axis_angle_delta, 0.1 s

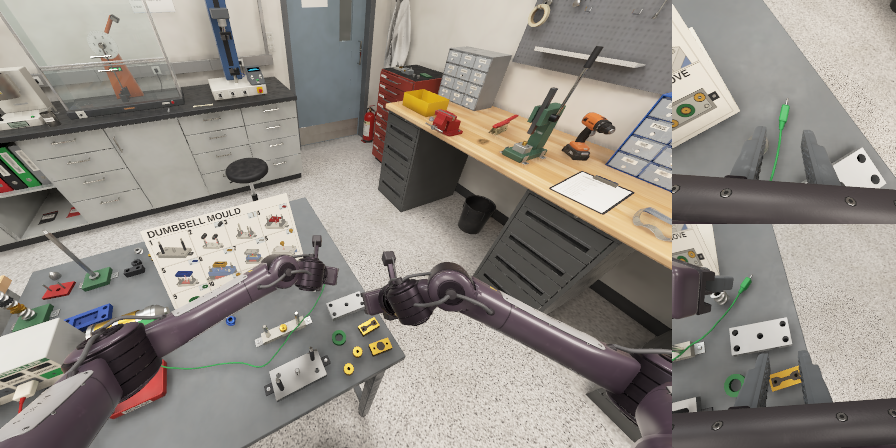R 479 -144 167, 56 11 -82, 18 -98 0, 28. L 610 -13 101, 57 -16 -81, -28 -96 -1, 35. Base. Camera 139 -9 757, 73 -7 -69, -10 -100 0

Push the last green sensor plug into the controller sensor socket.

right position: 0.0 0.0 0.0
left position: 0.5 -0.6 -2.1; rotation: -0.12 -0.09 -0.99 4.0
base: 0.0 0.0 0.0
